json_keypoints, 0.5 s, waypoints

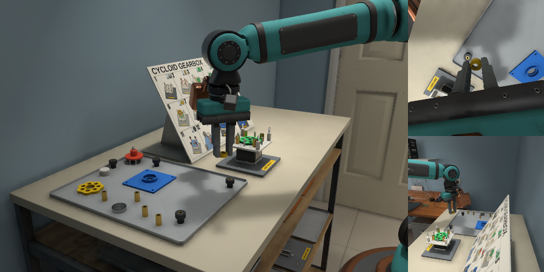R 454 491 108, 0 0 -100, 50 87 0, 20. Base. Camera -6 1088 399, 62 -72 -32, -76 -65 0
{"arm": {"points": [454.0, 491.1, 228.5, 443.8, 473.7, 108.5, 463.6, 508.2, 108.4]}, "base": [0.0, 0.0, 0.000]}

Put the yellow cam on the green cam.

{"arm": {"points": [498.7, 329.8, 258.8, 493.9, 320.4, 138.8, 502.6, 339.0, 138.8]}}
